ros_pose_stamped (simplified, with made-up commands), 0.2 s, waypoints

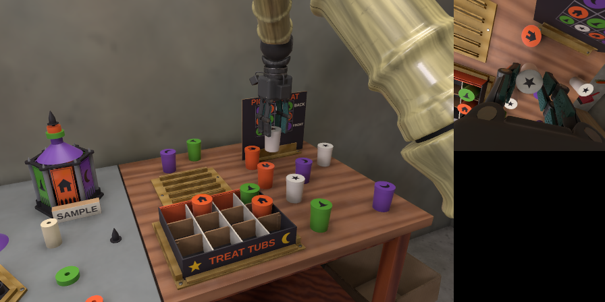R 441 -824 959, 0 0 -100, -70 -71 0, 46. Base. Camera 288 124 1302, 27 -87 -40, -96 -29 -1
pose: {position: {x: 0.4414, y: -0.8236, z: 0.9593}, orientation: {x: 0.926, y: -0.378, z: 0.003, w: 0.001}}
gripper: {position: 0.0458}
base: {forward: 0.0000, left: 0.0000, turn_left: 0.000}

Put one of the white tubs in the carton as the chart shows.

pose: {position: {x: 0.4458, y: -0.7689, z: 0.9590}, orientation: {x: 0.931, y: -0.364, z: -0.002, w: -0.001}}
gripper: {position: 0.0411}
base: {forward: 0.0001, left: 0.0000, turn_left: 0.000}
